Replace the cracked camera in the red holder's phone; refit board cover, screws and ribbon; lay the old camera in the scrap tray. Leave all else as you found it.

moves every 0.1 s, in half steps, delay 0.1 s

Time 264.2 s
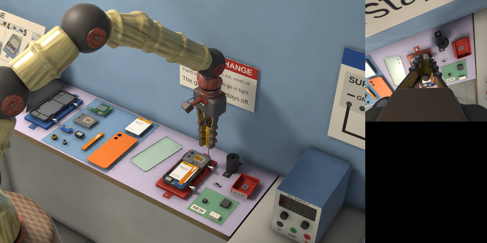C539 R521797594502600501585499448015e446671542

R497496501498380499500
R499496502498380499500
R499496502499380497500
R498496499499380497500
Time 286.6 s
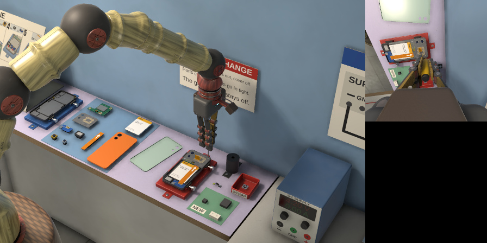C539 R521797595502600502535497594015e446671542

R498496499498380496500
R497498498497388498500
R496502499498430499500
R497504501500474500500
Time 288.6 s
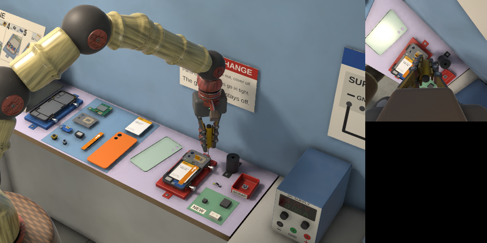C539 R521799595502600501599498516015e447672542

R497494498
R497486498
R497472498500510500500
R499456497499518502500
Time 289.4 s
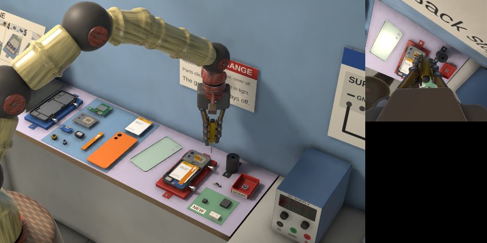C539 R526789593501600500598499480015e447669540

R565510488499570502500
R566512491499562502500
R547508490498540499500
R525504490499520497500
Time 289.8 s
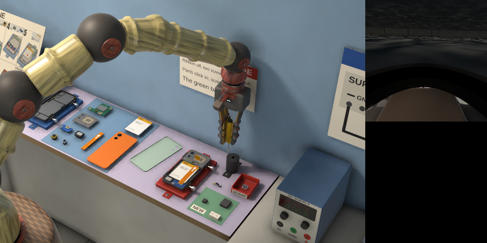C539 R539792591500600499583500445015e455678541

R506498494
hold
hold
hold
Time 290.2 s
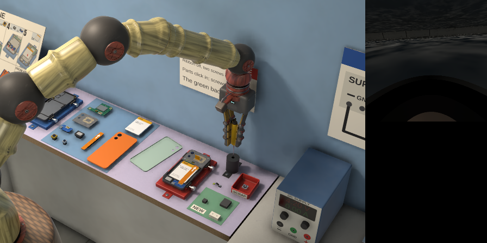C539 R539792591501600499583499444015e456678541

hold
R498496499
hold
R497494501
R497494501
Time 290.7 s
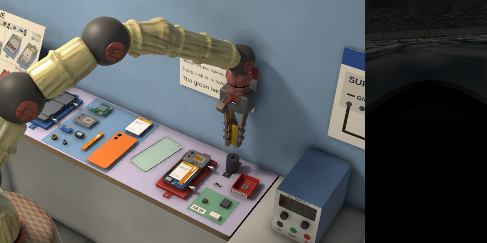C539 R539792591501600499583499444015e456679541

hold
hold
R496508499
R496522499
R496538499
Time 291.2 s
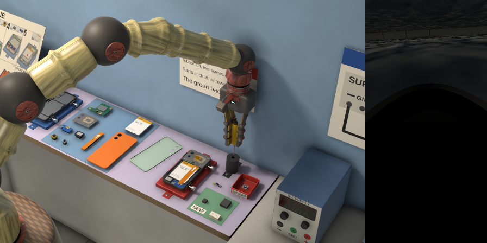C539 R539794591501600499583499444015e457680542

R497544501
R497542501
R498532499
R497518498
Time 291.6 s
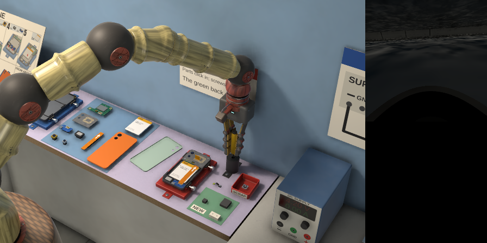C539 R539804591500600499583499444015e459684543

R497508498
R497502501
R496504499
R496506499
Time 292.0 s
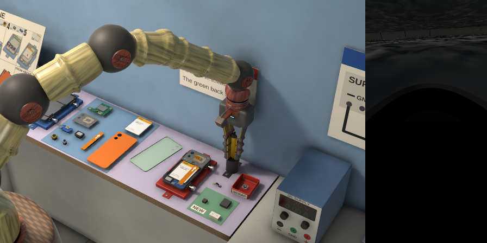C539 R539805591501600499583499444015e459685543

hold
hold
R496506499502498501519
hold
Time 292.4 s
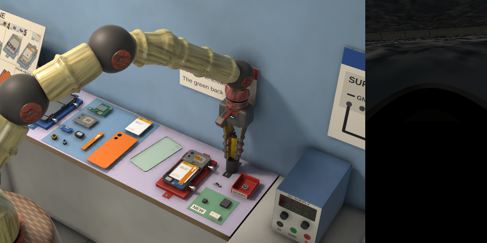C539 R539805591501600500583499444015e459685543

R496506499500500500500
hold
hold
hold
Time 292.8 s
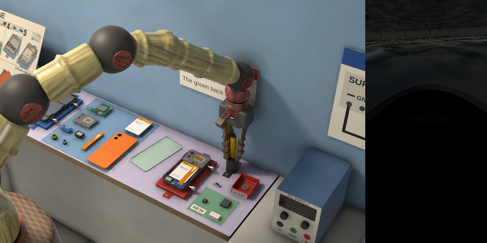C539 R540806591501600500583499444027e460685543

hold
hold
hold
hold
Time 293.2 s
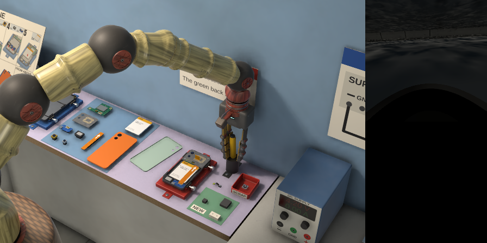C539 R539806591501600500583499444033e459685543

R489498488
R479498477
R469498460500506500500
R462500449500518500500
